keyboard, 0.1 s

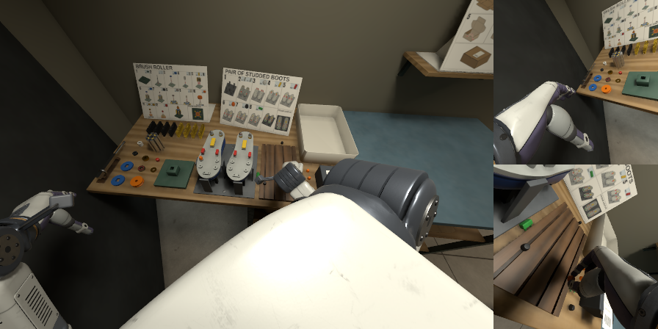R 188 608 354, 34 94 -3, 9 0 100, 0, tips 15 35 124, 16 56 126, 6 44 64, -10 41 57, -21 41 52. L -437 418 146, -5 98 20, 69 18 -70, 96, tips 15 12 123, 21 -106 124, 4 -106 125, -13 -107 122, -28 -104 102. Base. Head -40 54. Camera 672, 0 81 58, 100 0 0

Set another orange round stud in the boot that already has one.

R> a19 r12 w4 q1 x1
